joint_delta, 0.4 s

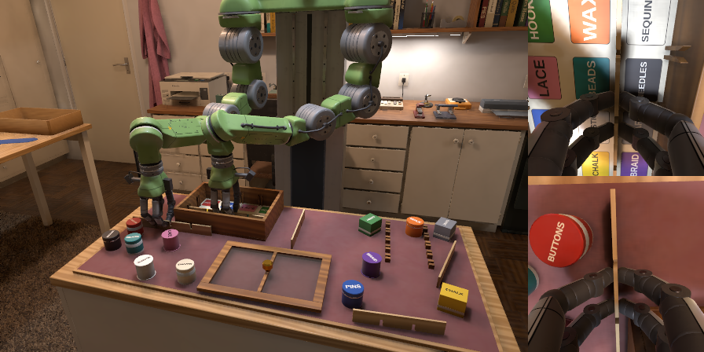R joints 15 -11 72 41 134 128 -60, 507 -311 857, 0 0 -100, -100 0 0, 0, tips 18 -7 146, 18 7 146, -18 7 146, -18 -7 146. L joints -44 4 59 39 133 130 -4, 428 -138 865, -1 1 -100, 100 -1 -1, 0, tips 18 8 146, 18 -7 146, -18 -7 146, -18 8 146. Torso joints 704. Base. Camera 1259 251 1374, -87 -29 -40, -30 95 -3

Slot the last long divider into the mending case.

R499498503501498503499500t500514493i500479489m500480489r500520489 L498501500499496499502500t500490495i500513494m500515493r500483492 B500500500
